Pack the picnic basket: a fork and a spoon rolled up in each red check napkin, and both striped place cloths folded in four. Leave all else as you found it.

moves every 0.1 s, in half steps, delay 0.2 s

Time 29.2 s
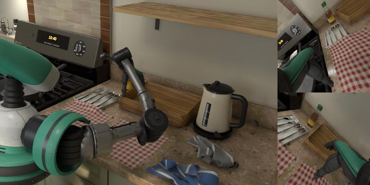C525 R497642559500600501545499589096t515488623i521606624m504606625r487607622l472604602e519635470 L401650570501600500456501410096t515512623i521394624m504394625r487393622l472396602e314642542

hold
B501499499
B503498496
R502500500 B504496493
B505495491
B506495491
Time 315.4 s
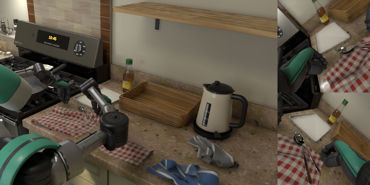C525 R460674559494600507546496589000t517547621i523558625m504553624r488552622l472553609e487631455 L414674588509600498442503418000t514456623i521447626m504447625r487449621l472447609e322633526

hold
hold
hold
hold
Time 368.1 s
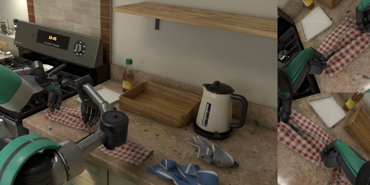C525 R448676541483595474538530588000t516548620i521559625m504555624r488553622l472554609e487631455 L405675567488595472442470424000t516453622i522442626m504447624r488450622l472449609e319630525

R502496500504500499500t499494502i500497499m500502500r500505500l500505500 L502496502504500499500t499511503i500501499m501496501r500493500l501495500
R500494500506500499500t499483503i500503499m500507500r500507499l502507500 L500494500504500497500t499517502i500494499m501491501r500492500l500493500
R500494500505500497500t499486504i500500499m500503501r500506500l500506500 L500494500504500497500t500507501i500497500m500497500r500495500
R500494500505500497500t499485502i500507501m500507501r500509500l500507500 L500496500505500497500t500507500i500493500m500493500r500492500l500493500
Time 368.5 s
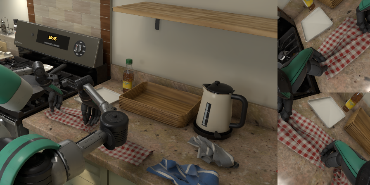C525 R448676541484596476538528588000t516545622i521558625m504557625r488555622l472557609e487631455 L405675568488596473442472423005t515463624i521443625m504442625r488443622l473442609e320630525

R500494500506500499500t500495501i500503501m500503501r500505500 L500494502505500497500t500501500i500497500m500498500r500496500
R502488502508500498500t500492500i500508501m500508500r500508500l500509500 L500488502507500494500t500506500i500493500m500493500r500493500l500492500
R503482504509500496500t500499500i500501500m500501500r500501500l500502500 L500482502509500492500t500502500i500498500m500498500r500498500l500497500
R503476505513500493500t500495500i500506500m500505500r500505500l500506500 L501476504511500492500t500506500i500494500m500494500r500494500l500493500
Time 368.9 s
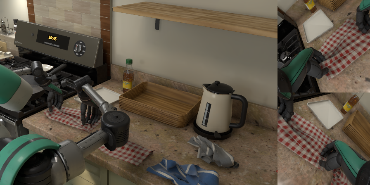C525 R449675541485597480538524589019t515530625i521563626m504564626r487564621l472565609e488630454 L406674568491597477441476423019t515470624i521436625m504436625r488435622l473434609e318630525

R504474507515500493500t500499500i500501500m500501500r500501500l500501500 L501474506513500491500t500502500i500498500m500498500r500498500l500498500e484490491
R506478511513500495500t500494500i500506500m500506500r500506500l500506500 L502478508513496491500t500505500i500495500m500495500r500495500l500495500
R508482519512500498500t500499500i500501500m500501500r500501500l500501500 L504484511511494492500t500503500i500498500m500498500r500498500l500498500
R510490529512498498500t500495500i500504500m500504500r500505500l500504500 L506490519509490492500t500504500i500497500m500497500r500497500l500497500
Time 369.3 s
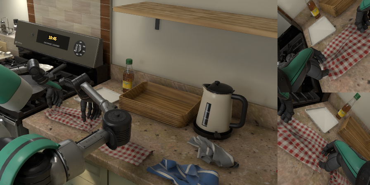C525 R450670543490599490539514591027t515526625i521568626m504568626r487568621l472571609e489628453 L406669570497599485441486421030t515475624i521431625m504431625r488430622l472428609e315629523

R514494538512496498500t500499500i500501500m500501500r500501500l500501500 L509494525509486492500i500498500r500498500l500498500
R517498541512498498500t500497500i500503500m500503500r500503500l500503500 L509498525509482492500i500498500m500498500r500498500
R516498540510498498500t500499500i500501500m500501500r500501500l500501500 L509498525509482492500t501502500i500498500l500498500
R516498540510498498500t500498500i500502500m500502500r500502500l500502500 L509498525507482494500m500499500r500499500
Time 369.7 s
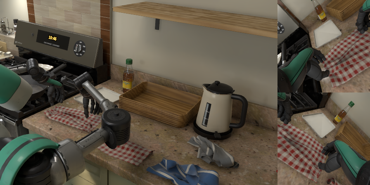C525 R452668550492600497538505592034t515522625i521572626m504572626r487572621l472574609e489628453 L408667574504600492447495415037t514479624i521427625m504427625r488427622l472425610e314629523

R514498538512498500500r500501500 L509498523507484494500m500499500
R512500530510498500500r500501500 L506498519507488494500
R508500521 L504498511505492497500
L503498505502494498500
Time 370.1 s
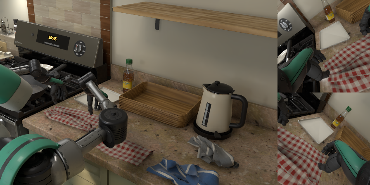C525 R456668559493600505536498593038t514520625i521574626m504574626r487574621l472576609e486628455 L410667579510599497458502409040t515481624i521426625m504426625r488426622l472423610e316629524

R500498502502500500500
hold
hold
R500502500 L500504500t500499500l500501500
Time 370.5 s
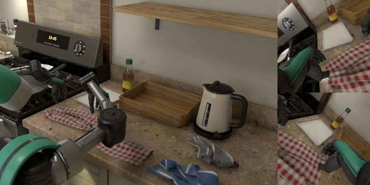C525 R457668561493600506536497593038t514520625i521574626m504574626r487575621l472576609e485629456 L411667581511599499461503408040t515481624i521426625m504426625r488425622l472423610e317630524

R500506502t501501500i500498500m500498500r500498500l500498500 L500508500500500502500t500497500i500502500m500503500r500503500l500502500
R498514502500500498500 L500516502t500496500m500501500l500503500
R498520502t500503500i500497500m500497500r500498500l500498500 L503522504503500504500t500490498i500505499m500503499r500504500l500504500
R500524502t500506499i500496499m500498499r500498500l501498500 L503526504t500497500i500504500m500503500
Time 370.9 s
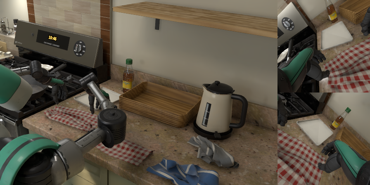C525 R457669561493600506536496593037t515520625i521573626m504573626r487574621l472575609e485629456 L411668581510599499461503408037t515479624i521427625m504427625r488427622l472425610e317630524

R501522504500500498500t500503500i500498500r500498500 L503528504t500495499m500502500r500503500l500503500
R500520502t500501500m500499500 L503524504500500502500t500502501i500500501
R500516502l500499500 L500518502t500498500i500501500m500501500r500501500
R500514500 L500514500500500502500t501490498i500506499m500503499r500504500l500504500
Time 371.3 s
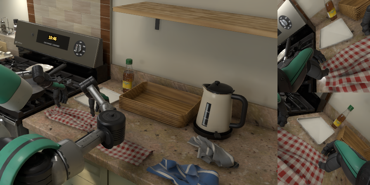C525 R457674562495600506536496593030t515525624i521569626m504570625r487571621l473573609e484631457 L411674582509600500461504408028t515473623i521431625m504430625r488431622l472429610e318631525

R500510500 L500510500t500499500i500502500m499500500r500501500l500502500
R498510498 L500508500t499504501i500499500m500501500r500499500l501499500
R500510498 L500508500m500500501
R500508500 L500508498
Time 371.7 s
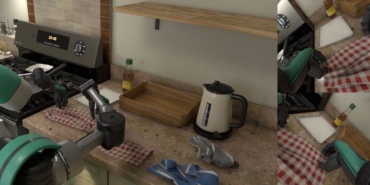C525 R457677562495600506536496593030t515524624i521570626m504570625r487571621l473572609e484632457 L411677582508600500461503408022t516469623i521434625m504431625r488433622l472431610e319632525

R500508500 L500508498
R500506500 L500506500t500501500
R500508500 L500508500
Rt500499500
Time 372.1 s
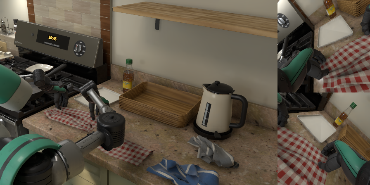C525 R457678562495600506536496593030t515525624i521570626m504570625r487571621l473572609e484633457 L411678582508600501461504408027t515473624i521432625m504431625r488431622l473429610e319633525

hold
Lt501502501
hold
Ri500498499r500498500l500498500 Lt501501501i500501501m500501500r500501500l500501500
Ri500499500m500499500r500499500l500499500 Lt501497500i500502500m500502500r500506500l500506500
Rt500502500i500498500m500497500r500498500l500498500 Lt501491498i500504499m500503499
R500508502t500504500i500498500m500499500r500494500l500494500 L500508502t501486497i500507498m500505499r500505500l500505500
R503508504t501513497i500493498m500497499 L501508504t501487497i499506499r500503500
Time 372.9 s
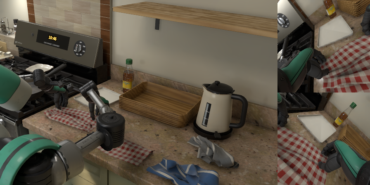C525 R457678562495600506536496593029t515524624i521568625m504570625r487569621l472571609e484633457 L411678582508600501461504408026t515473624i521432626m504432625r488433622l473431610e319633525

Rt502523493i500488496m500494498r500495500l500495500 L503506504t501487495i499507498m500505499l500502500e500494500
R503506504t503526491i499486496m500492498r500497500l500497500 Lt501489496i500507498m500504499r500503500l500503500
Rt502519493i499489497m500494499r500497500 L502504502m500503500
R500502502i499491498m500495499r500497500l500497500 Lt500493498i500506499m500503500r500502500
